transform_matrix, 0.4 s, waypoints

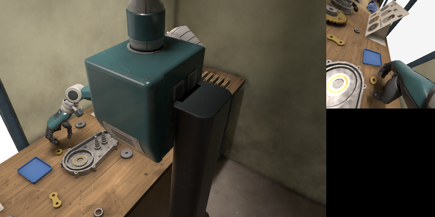R 552 -15 87, 0 0 -100, 43 91 0, 43, tips 15 18 124, 23 76 125, 6 75 125, -10 40 66, -21 39 60. Base. Camera -254 378 861, 45 -66 -61, -82 -58 2
matrix: -0.905 0.425 -0.003 0.552 0.425 0.905 -0.002 -0.015 0.002 -0.003 -1.000 0.087; gripper: 0.043; thumb: 0.015 0.018 0.124; index: 0.023 0.076 0.125; middle: 0.006 0.075 0.125; ring: -0.010 0.040 0.066; little: -0.021 0.039 0.060
base: 0.000 0.000 0.000

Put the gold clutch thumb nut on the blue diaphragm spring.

matrix: -0.978 0.207 -0.004 0.567 0.207 0.978 -0.001 0.014 0.004 -0.001 -1.000 0.033; middle: 0.006 0.076 0.125; little: -0.021 0.039 0.059
